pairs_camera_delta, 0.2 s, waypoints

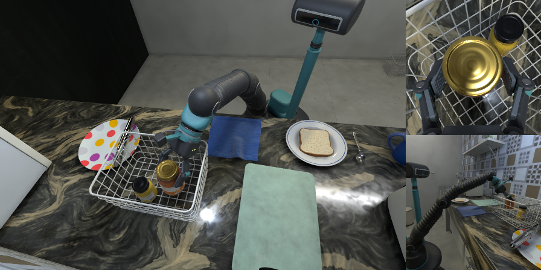R -96 115 570, -42 86 29, -71 -52 48, 71. Camera 636, -10 -60 -79

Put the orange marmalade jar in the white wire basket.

position x=-5 y=+24 z=+19 rotation rx=+1.3 ry=+1.0 rz=-0.9 grip=-10
